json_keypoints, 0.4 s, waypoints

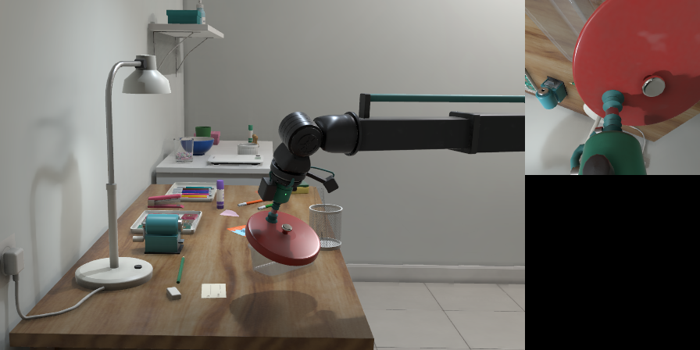R 526 886 142, 39 -1 -92, -85 37 -36, 0. Camera -283 1708 451, 70 -69 -19, -70 -71 1
{"arm": {"points": [479.1, 887.3, 252.4, 534.1, 882.1, 145.4, 517.1, 889.6, 138.2]}}

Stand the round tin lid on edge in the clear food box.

{"arm": {"points": [479.7, 828.6, 265.6, 578.7, 822.0, 197.4, 567.2, 829.2, 182.8]}}
